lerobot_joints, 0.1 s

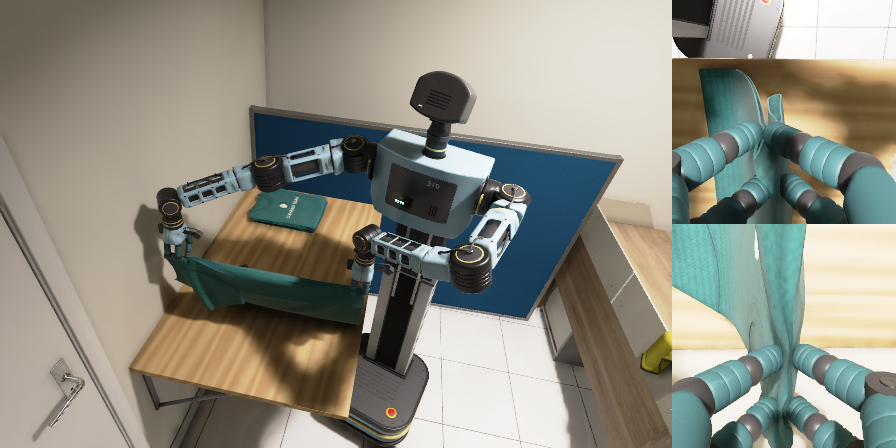R joints 69 54 -73 18 86 -78 -55, 467 -649 300, 0 -1 -100, 95 31 0, 2, tips 18 -7 131, 19 11 131, -19 8 132, -19 -10 132. L joints 86 0 -108 106 -100 74 126, 282 -78 300, 0 0 -100, 95 31 0, 0, tips 18 -5 127, 19 -20 129, -19 -13 132, -19 4 131. Torso joints 933. Base. Camera 1117 208 1259, -71 -33 -62, -48 87 8
{"right_j1.pos": 69.3, "right_j2.pos": 53.9, "right_j3.pos": -72.7, "right_j4.pos": 18.0, "right_j5.pos": 85.5, "right_j6.pos": -78.1, "right_j7.pos": -55.0, "right_grip.pos": 2, "right_thumb_x.pos": 18.0, "right_thumb_y.pos": -7.0, "right_thumb_z.pos": 131.1, "right_index_x.pos": 18.6, "right_index_y.pos": 11.5, "right_index_z.pos": 131.0, "right_middle_x.pos": -18.6, "right_middle_y.pos": 7.8, "right_middle_z.pos": 131.8, "right_ring_x.pos": -18.6, "right_ring_y.pos": -9.9, "right_ring_z.pos": 131.9, "left_j1.pos": 85.6, "left_j2.pos": 0.1, "left_j3.pos": -108.5, "left_j4.pos": 106.1, "left_j5.pos": -99.8, "left_j6.pos": 73.6, "left_j7.pos": 126.1, "left_grip.pos": 0, "left_thumb_x.pos": 18.4, "left_thumb_y.pos": -4.5, "left_thumb_z.pos": 127.5, "left_index_x.pos": 18.6, "left_index_y.pos": -20.0, "left_index_z.pos": 129.1, "left_middle_x.pos": -18.6, "left_middle_y.pos": -12.7, "left_middle_z.pos": 131.6, "left_ring_x.pos": -18.6, "left_ring_y.pos": 3.7, "left_ring_z.pos": 131.5, "t1.pos": 933.1, "forward.pos": 0.0, "left.pos": 0.0, "turn_left.pos": 0.0}

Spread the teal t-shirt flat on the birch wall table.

{"right_j1.pos": 69.0, "right_j2.pos": 60.0, "right_j3.pos": -72.3, "right_j4.pos": 30.0, "right_j5.pos": 85.4, "right_j6.pos": -80.2, "right_j7.pos": -48.5, "right_grip.pos": 0, "right_thumb_x.pos": 18.5, "right_thumb_y.pos": 23.3, "right_thumb_z.pos": 109.7, "right_index_x.pos": 18.6, "right_index_y.pos": -29.4, "right_index_z.pos": 97.7, "right_middle_x.pos": -18.6, "right_middle_y.pos": -36.1, "right_middle_z.pos": 94.9, "right_ring_x.pos": -18.6, "right_ring_y.pos": 33.6, "right_ring_z.pos": 96.1, "left_j1.pos": 87.9, "left_j2.pos": 2.7, "left_j3.pos": -106.8, "left_j4.pos": 108.7, "left_j5.pos": -98.4, "left_j6.pos": 74.9, "left_j7.pos": 124.9, "left_grip.pos": 0, "left_thumb_x.pos": 18.6, "left_thumb_y.pos": -25.8, "left_thumb_z.pos": 111.1, "left_index_x.pos": 18.6, "left_index_y.pos": 17.0, "left_index_z.pos": 107.0, "left_middle_x.pos": -18.6, "left_middle_y.pos": 31.8, "left_middle_z.pos": 96.7, "left_ring_x.pos": -18.6, "left_ring_y.pos": -37.1, "left_ring_z.pos": 94.5, "t1.pos": 933.2, "forward.pos": 0.0, "left.pos": 0.0, "turn_left.pos": 0.0}
